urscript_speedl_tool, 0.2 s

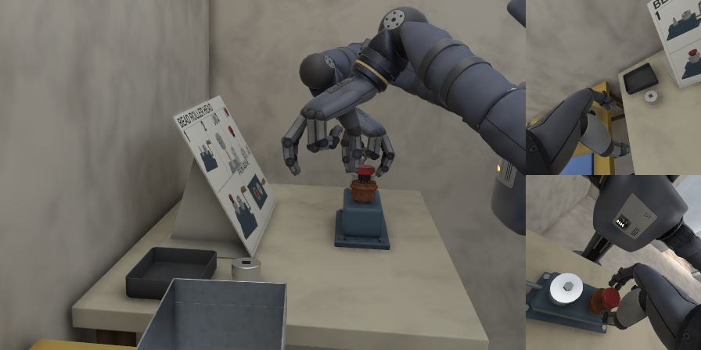R 215 266 1241, 0 100 0, 95 0 -32, 47, tips 15 15 124, 24 78 126, 6 78 126, -10 40 66, -22 39 59. L 96 189 902, 0 100 0, 99 0 13, 75, tips 15 -2 124, 24 -91 126, 6 -92 125, -10 -40 66, -22 -39 60. Camera 1215, 0 22 97, 100 -2 0

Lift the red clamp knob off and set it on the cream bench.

speedl(in_tool([0.001, 0.001, -0.002, -0.01, 0.00, 0.24]), a=5) # right
rq_move(130) # right
set_thumb([0.000, 0.000, 0.000]) # right
set_index([0.000, 0.000, 0.000]) # right
set_middle([0.000, 0.000, 0.000]) # right
set_ring([0.000, 0.000, 0.000]) # right
set_little([0.000, 0.000, 0.000]) # right
speedl(in_tool([0.000, 0.000, 0.000, 0.00, 0.00, 0.00]), a=5) # left
rq_move(56) # left
set_thumb([0.000, 0.000, 0.000]) # left
set_index([0.000, 0.000, 0.000]) # left
set_middle([0.000, 0.000, 0.000]) # left
set_ring([0.000, 0.000, 0.000]) # left
set_little([0.000, 0.000, 0.000]) # left
